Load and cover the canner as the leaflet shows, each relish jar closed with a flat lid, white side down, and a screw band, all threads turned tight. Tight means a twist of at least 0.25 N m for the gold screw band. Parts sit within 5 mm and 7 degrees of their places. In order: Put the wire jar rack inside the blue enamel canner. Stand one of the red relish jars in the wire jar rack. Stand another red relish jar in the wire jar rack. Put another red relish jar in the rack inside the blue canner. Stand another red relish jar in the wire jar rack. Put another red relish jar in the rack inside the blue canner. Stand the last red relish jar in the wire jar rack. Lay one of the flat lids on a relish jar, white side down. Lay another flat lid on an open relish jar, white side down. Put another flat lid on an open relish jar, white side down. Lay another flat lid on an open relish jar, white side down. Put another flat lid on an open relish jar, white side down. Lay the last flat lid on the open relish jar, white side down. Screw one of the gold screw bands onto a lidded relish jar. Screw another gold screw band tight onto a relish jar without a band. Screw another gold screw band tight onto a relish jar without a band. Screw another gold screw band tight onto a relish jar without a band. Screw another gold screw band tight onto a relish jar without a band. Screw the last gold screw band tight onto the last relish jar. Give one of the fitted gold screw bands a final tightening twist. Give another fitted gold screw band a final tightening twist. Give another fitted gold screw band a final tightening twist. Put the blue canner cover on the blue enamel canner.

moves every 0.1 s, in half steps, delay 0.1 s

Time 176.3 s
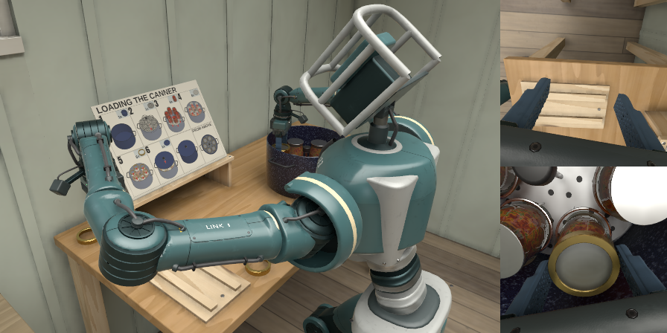C526 R529659605499600500450499414073e594595568 L422630431500600500434500575074e456590367

R504510504500606498500e494492499
R504510504502606498500
R504510502502606498500
R504510502500606498500
R506510505500606498500
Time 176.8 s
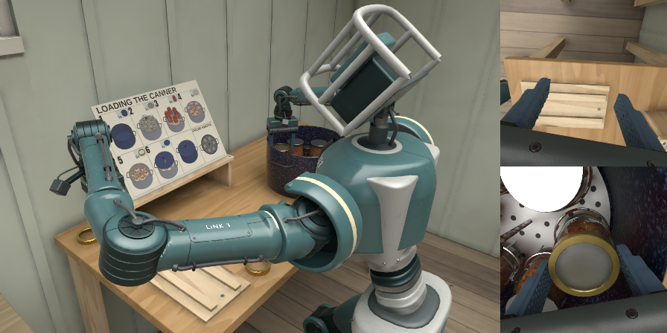C526 R529659605499600500401499485073e594594567 L422630431500600500434500575074e456590367

R506510503500606498500
R506510503500606498500e496494500
R504510502500606498500e496490498
R504510500500606498500e496496500
R504510500498606498500e494496499
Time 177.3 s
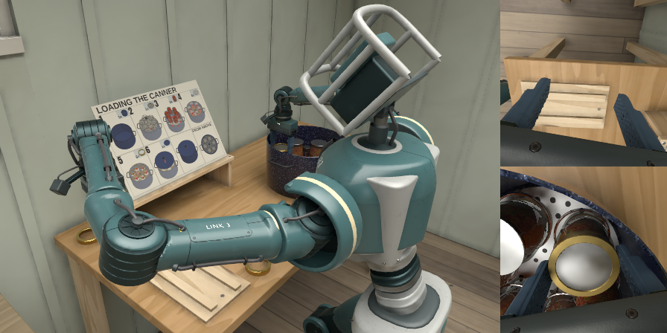C526 R529659605499600500442499581073e594592567 L422630431500600500434500575074e456590367

R504510500498606498500
R504510500500598498510
R504510498498560498506
R502508500498522500500
hold
